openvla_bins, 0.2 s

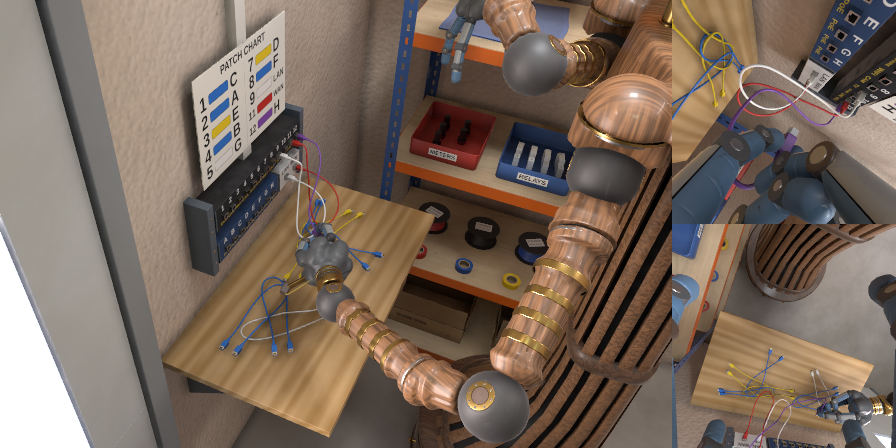R 349 -378 1455, 8 87 49, -71 40 -58, 195, tips 0 -110 179, 109 0 179, 0 109 179, -109 0 179. L -44 29 1520, -15 -47 87, -95 -18 -26, 0, tips 0 -21 149, 12 -1 181, 0 24 105, -14 0 181. Base. Camera 1254, 5 -75 -66

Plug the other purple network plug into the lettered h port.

128 128 128 128 128 128 255 128 128 128 128 128 128 128 128 128 128 128 128 118 125 134 140 112 106 0 128 128 128 128 128 128 128 128 128 128 128 128 128 128 128
